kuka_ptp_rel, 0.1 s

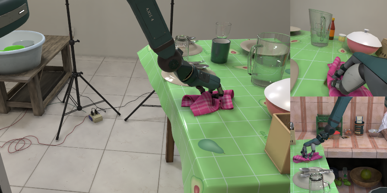R joints -22 84 70 -24 42, 695 299 822, 15 49 -86, 98 -17 7, 3, tips 14 34 123, 21 46 124, 4 57 121. Torso joints 803. Camera 573 -662 1331, -10 87 -48, 99 11 1

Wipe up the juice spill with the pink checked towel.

GRIP(0.0)
